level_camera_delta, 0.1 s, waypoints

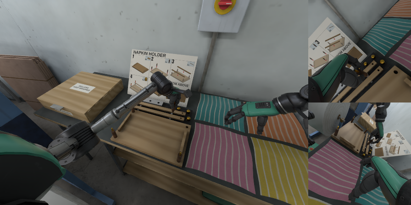R 353 428 309, 0 100 1, -89 0 46, 96, tips 15 -12 123, 21 106 124, 4 106 125, -13 107 122, -28 104 102. L 88 443 463, 0 100 0, -55 0 -83, 11, tips 16 -34 123, 24 -60 125, 7 -60 124, -10 -42 56, -22 -42 51. Base. Head 22 38. Camera 547, -2 67 74, 100 3 0

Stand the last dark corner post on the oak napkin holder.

R500500501500500499500t500500500i500500500m500500500r500500500 L520500480500497500489t501489497i499505499m500505498r501500501l501501501 B500500500 E501499
